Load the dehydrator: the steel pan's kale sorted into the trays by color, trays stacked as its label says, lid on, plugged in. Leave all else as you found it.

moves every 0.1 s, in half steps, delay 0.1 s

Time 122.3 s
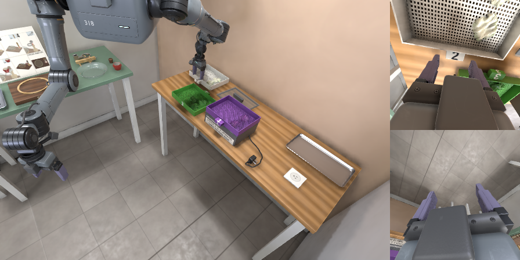C547 R373683353500600500401500511094e365636443 L520704576500600500562500421070e535600513

hold
L502512499
L500528500
L497542499501500502500
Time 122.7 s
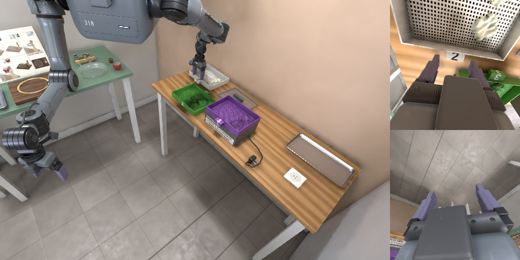C547 R374683353500600500401500511094e365636443 L520705576501600500562500421070e535600514

L497548499
L500540500
L500526500
L500512500
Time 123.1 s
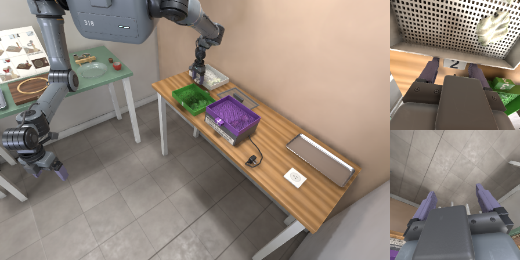C547 R373683353500600500401500511094e365636443 L520715576500600500562500421070e529604515

hold
hold
L502498499500500500460
L502500499500500500460
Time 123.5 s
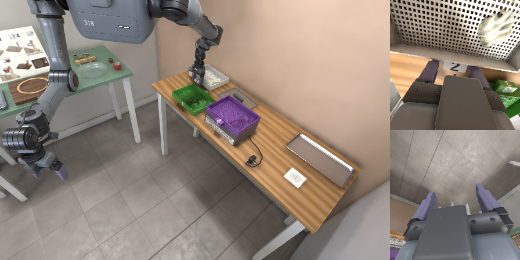C547 R373683353500600500401500511094e365636443 L520716576500600500562500422070e529604515

L500502500500500500460
hold
hold
L500500500500500500460
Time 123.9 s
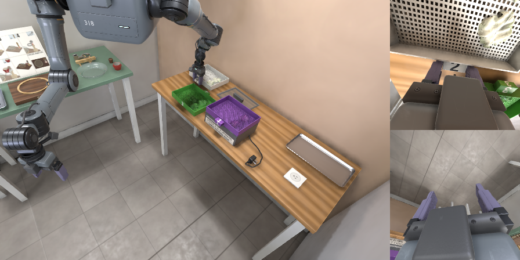C547 R373683353500600500401500511094e365636443 L520716576500600500562500422050e528604515

L501500502500500500490
L501500502500500500490
L500500500500500500490
hold
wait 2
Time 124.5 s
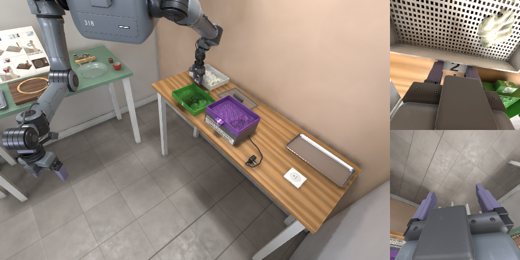C547 R373683353500600500401500511094e365636443 L520716576500600500562500422049e528604516

hold
L500480500
L500456500
L503428503
L503406501
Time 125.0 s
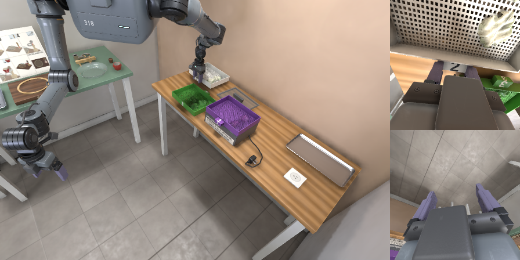C547 R373683353500600500401500511094e365636443 L520710575499600500562500421049e531603514

L501396502
L501396497
L503406484
L509424463
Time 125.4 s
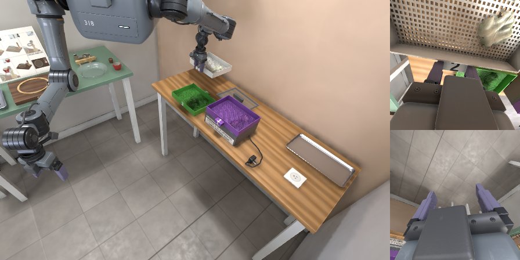C547 R373683353500600500401500511094e365636443 L520686574500600500562500421049e544592510

L512452435
L516478410e553488425
L521494398
L521498398
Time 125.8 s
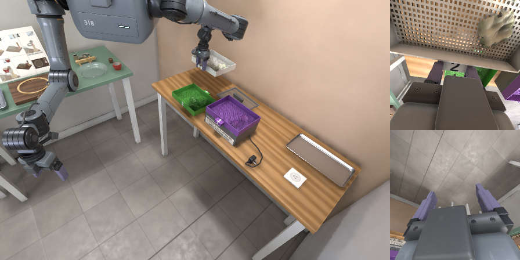C547 R373683353500600500401500511094e365636443 L524679556500600500562500422049e556587495

L521500400
L521500398
L520500396
L522500396
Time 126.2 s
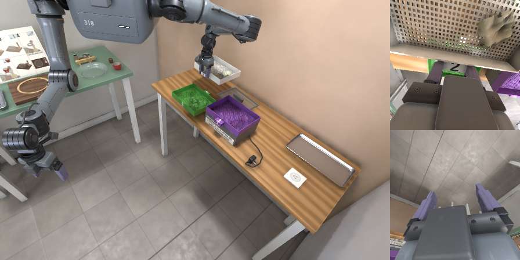C547 R373683353500600500401500511094e365636443 L528679533499600500562500422049e564580477

L523500398
L521500398
L521500398
L521498398
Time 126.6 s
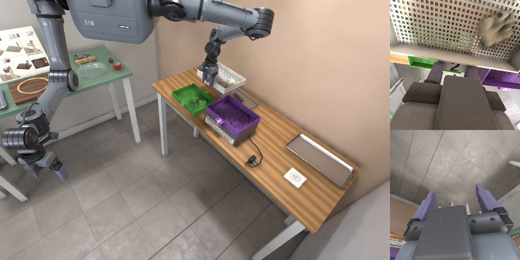C547 R373683353500600500401500511094e365636443 L532679513499600500562500422049e568570465

L521498398
L521500398499498498500
L522500396
L522498396
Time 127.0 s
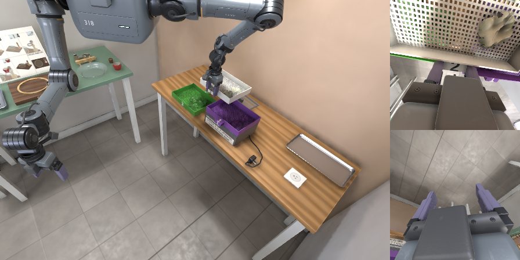C547 R373683353500600500401500511094e365636443 L536679491500600500563500422049e569556452

L523498398
L521500398
L521500398
L519500401502500499500
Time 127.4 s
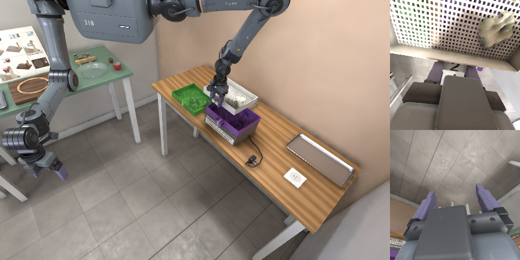C547 R373683353500600500401500511094e365636443 L541679468500600499563500422049e567543445

L519500411
L516504427
L509514457
L504522482
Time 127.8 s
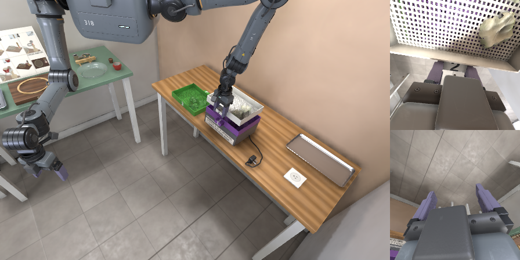C547 R373683353500600500401500511094e365636443 L545680450499600500563500422049e565537443

L501516496
hold
hold
hold
L502504499501500497500
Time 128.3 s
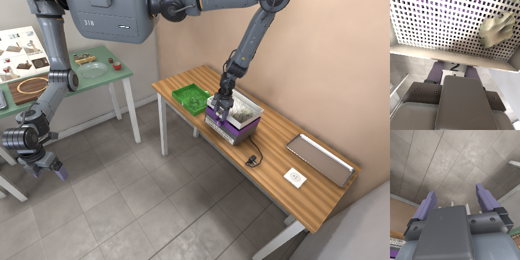C547 R373683353500600500401500511094e365636443 L545683449499600500563500422049e566540444

L502510499501502497500
L500514500
L501514502
L503510501
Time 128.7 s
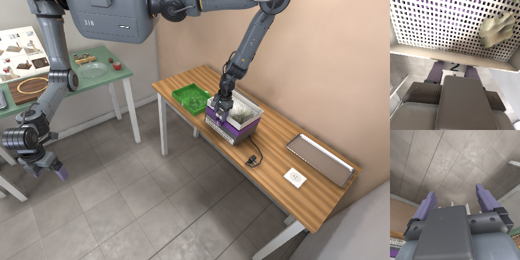C547 R373683353500600500401500511094e365636443 L545685448500600500562500422049e567542445

L502508499500500500521
hold
L500502500
hold
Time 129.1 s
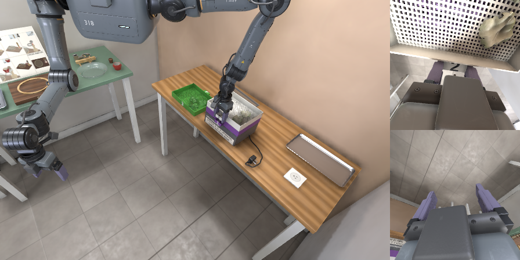C547 R373683353500600500401500511094e365635443 L545687448500600500562500422049e567544445

hold
hold
hold
hold
L500478500
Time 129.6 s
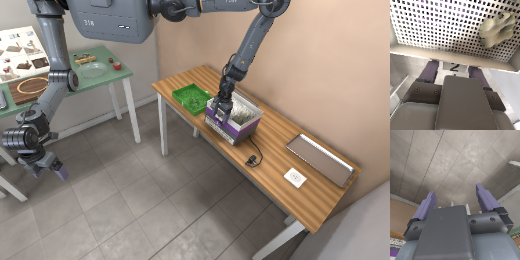C547 R373683353500600500401500511094e365636443 L545687448500600500562500422070e567544445

L501454502500498500500
L501434508500490500500
L496428520500480500500e478426492
L495448535500466500500
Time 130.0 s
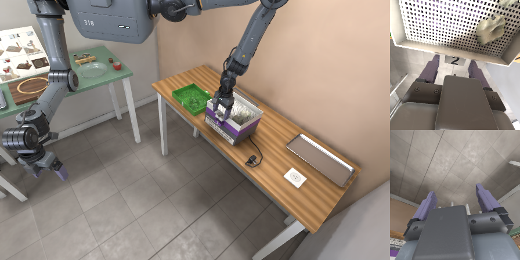C547 R373683353500600500401500511094e365636443 L545678449500600500565500424070e565535443

L494476553500450500500
L491492568500436500500
L490498577500426500500
L493500578500422500500
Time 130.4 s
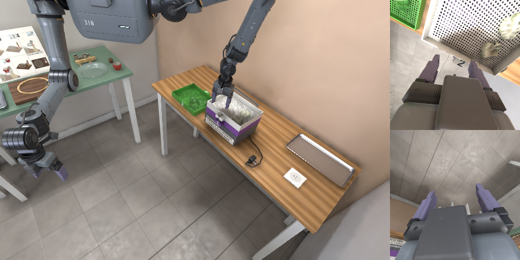C547 R373683353500600500401500511094e365635443 L543671462500600500591500459070e564530445

L493500578500422500500
L491500579500424500500
L491500581500422500500
L493502578500422500500
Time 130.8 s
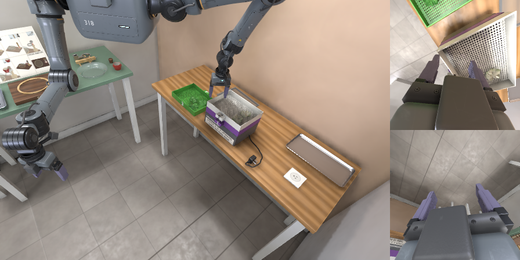C547 R373683353500600500401500511094e365635443 L541671480500600500598500517070e566538448

L491502579499424498500
L491500581499424498500
L491500581500422500500
L493500578500422500500
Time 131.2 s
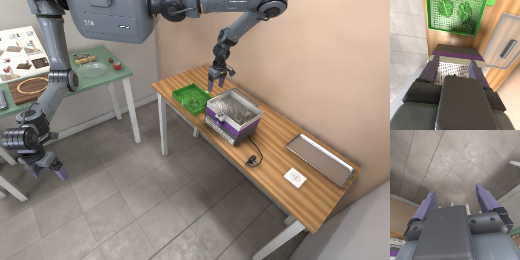C547 R373683353500600500401500511094e365635443 L540671498500600500572500570070e569551453

L491500579500422500500
L491500579500422500500
L491500579499422498500
L491500579499422498500
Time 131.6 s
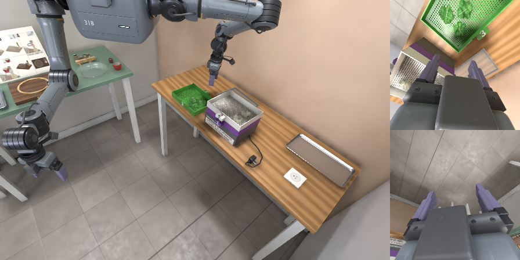C547 R373683353500600500401500511094e365635443 L538671515500600500520500598070e569566461

L491502579500424500500e491550554
L493504574500428500500e489536556
L495510567500434500500e484540554
L493530555500446500500e483542544
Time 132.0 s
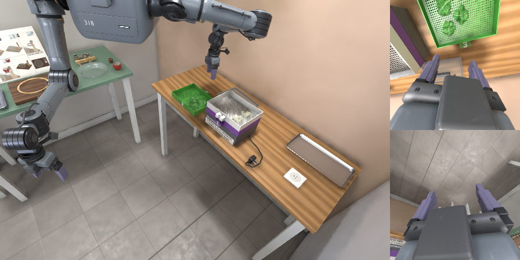C547 R374683353500600500401500511094e365636443 L536671532500600500464500593070e566576473

L495552542502458499500
L498578526502472499500
L500598513500486500500
L499600503
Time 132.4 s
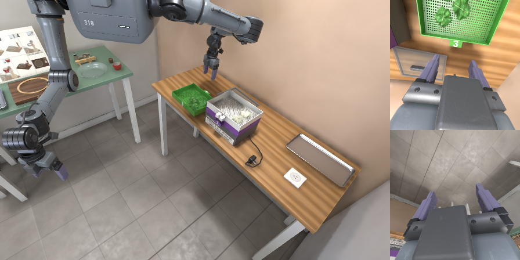C547 R374683353500600500401500511094e365635443 L535685540500600500440500580070e561586480

L500590500
L502568499
L500544500
L502522499
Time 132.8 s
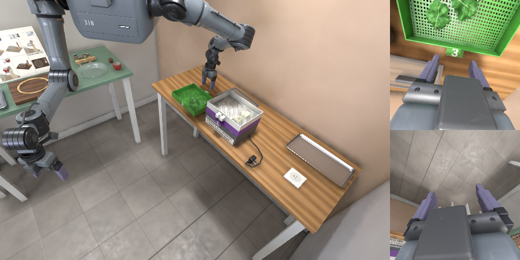C547 R373683353500600500401500511094e365635443 L535703541500600500439500579070e558593483

L500506500
hold
hold
L500512500
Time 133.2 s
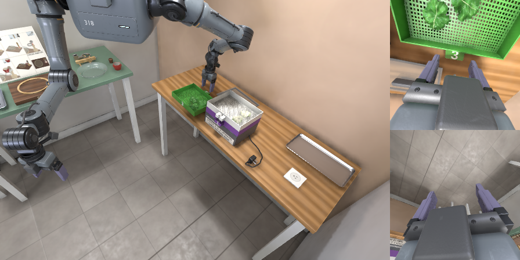C547 R373683353500600500401500511094e365635443 L535704540500600500439500579070e557594483

L500528500
L499542498
L500548500
L500540500
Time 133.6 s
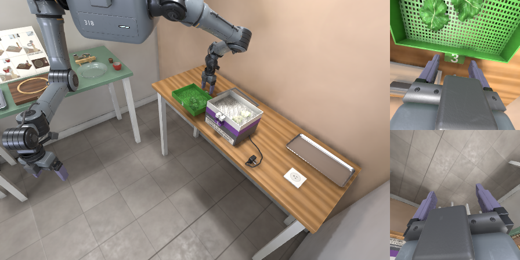C547 R373683353500600500401500511094e365635443 L535711540500600500439500579070e555598485

L500526500501500497460e489518499
L502512499501500497460
L500504500500500500460
hold
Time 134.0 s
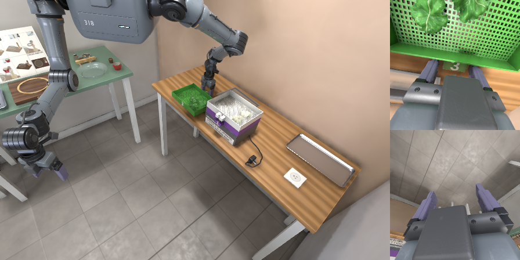C547 R373683353500600500401500511094e365636443 L535716540501600500439500579070e553600485

hold
L499500498500500500460
L500500500500500500460
L500500500500500500490
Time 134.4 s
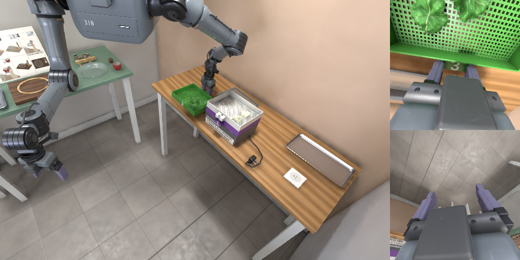C547 R373683353500600500401500511094e365636443 L535716540501600500439500579049e553600485

L500500500500500500490
L500500500500500500490
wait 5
L500480500
L500454500
L500424500
L500402500
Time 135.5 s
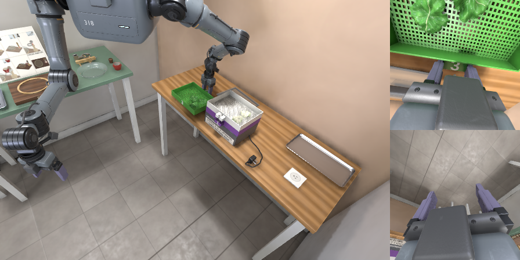C547 R373683353500600500401500511094e365636443 L535712540501600501439500579049e555597484

L500392500
L500390500
L501392497e521456482
L504394494498504501500
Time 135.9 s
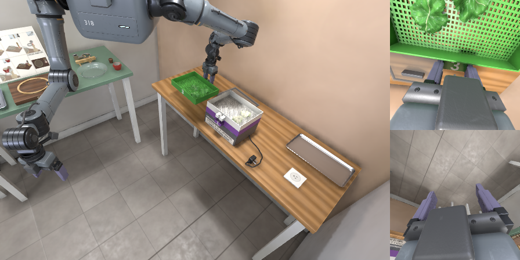C547 R373683353500600500401500511094e365636443 L535686540501600501439500579049e563584479

L515416476498516501500
L531440454499530503500
L546468430499544503500
L554486416501554502500
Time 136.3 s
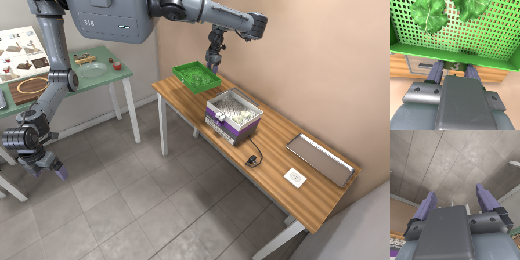C547 R373683353500600500401500511094e365636443 L540670533501600501453500589049e568571468

L551498407501558502500
L548500404498560501500
L540500400498560501500
L536498399501562502500
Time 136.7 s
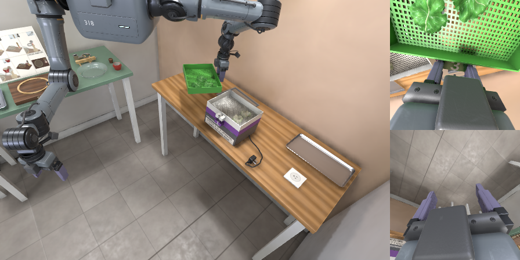C547 R373683353500600500401500511094e365636443 L551669512502600500498500600049e569554453

L527498398501562502500
L521498400501562502500
L513500405499562503500
L507500407499562503500
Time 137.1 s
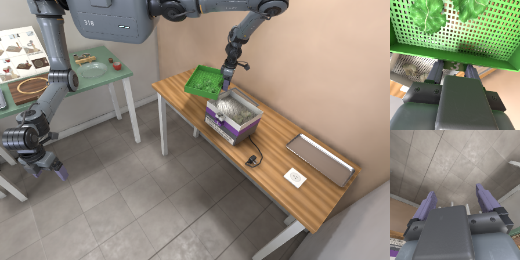C547 R373683353500600500401500511094e365636443 L557669493502600501540499592049e567542446

L500500411501562502500
L495498415501562502500
L489498423501562502500
L485500429501562502500
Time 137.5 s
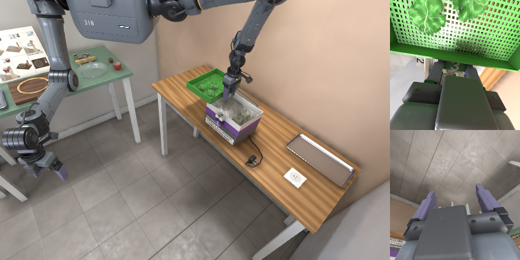C547 R373683353500600500401500511094e365636443 L557669473501600500578499562049e563532439

L481500437501560502500
L481498443501562502500
L477498451503562501500
L477500457503562501500
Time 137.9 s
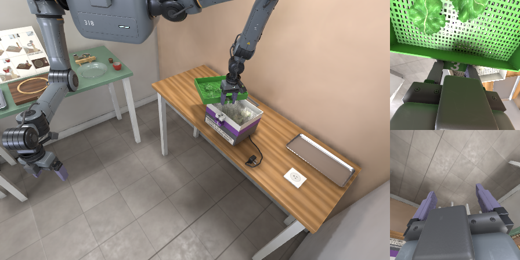C547 R373683353500600500401500511094e365636443 L552669457500600500599500512049e559527434

L478500465501562502500
L478498473500562500500
L481498481502562499500
L483500487502560499500
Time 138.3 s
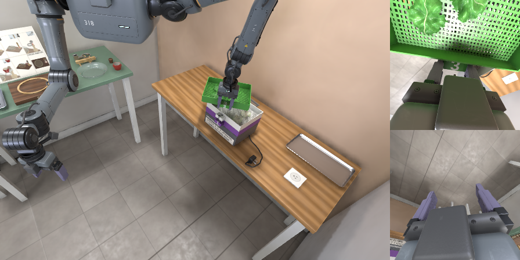C547 R373683353500600500401500511094e365636443 L548669450500600500595500470049e559526432

L487500494502554499500
L491500497503546501500
L496500499502534499500
L498502501502526499500
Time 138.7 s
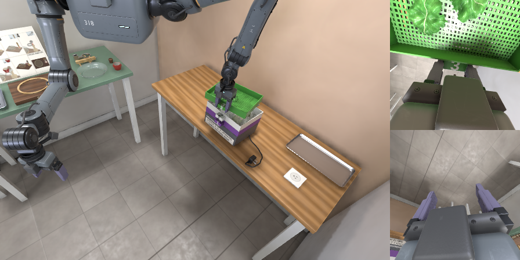C547 R373683353500600500401500511094e365636443 L545669448500600501572500431049e558527430

L496514501500518500500
L498522501500510500500
L500514500501504497500
L502502499501502497500
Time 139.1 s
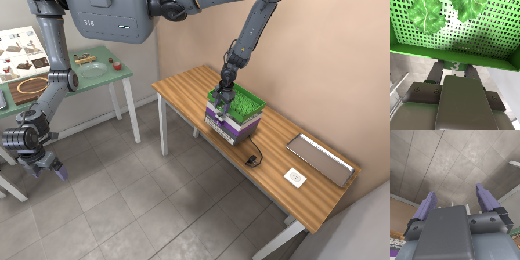C547 R373683353500600500401500511094e365636443 L544672448500600500564500423049e559530431

hold
hold
L502502499500502500500
L504504499
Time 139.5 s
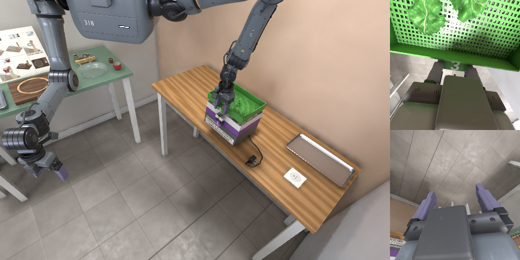C547 R373683353500600500401500511094e365636443 L544673448500600500563500422049e560531431

L503506501
L501510502
L500512500
L500512500
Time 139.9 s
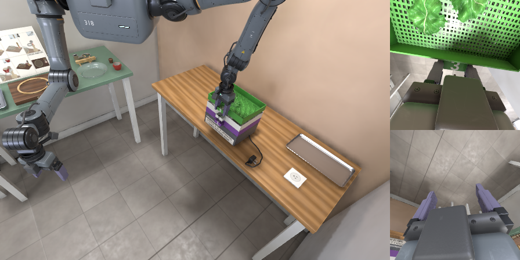C547 R373683353500600500401500511094e365636443 L545675448500600500562500422049e560532432

L503510501
L501508502500500500521
L500504500
hold
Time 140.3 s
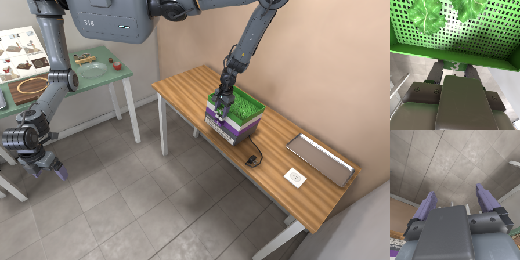C547 R373683353500600500401500511094e365636443 L545677448500600500562500422049e562535433

hold
hold
hold
hold
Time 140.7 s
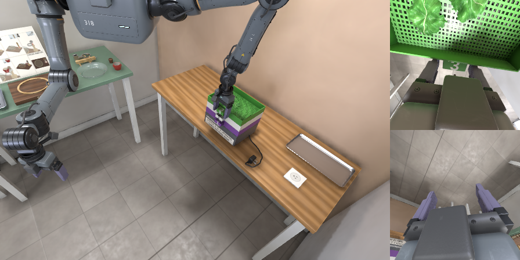C547 R373683353500600500401500511094e365636443 L545677448500600500562500422070e562535433

hold
L500480500
L501458502
L507438508500496500500
L511430521500490500493e464438474
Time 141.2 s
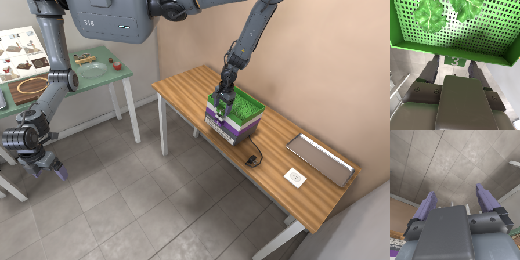C547 R373683353500600500401500511094e365636443 L545671449500600500562500422070e560530431

L524448547500476500500e480462490
L539474571501462502486e503496514
L548490587498456501500e519518525
L550498593500452500481
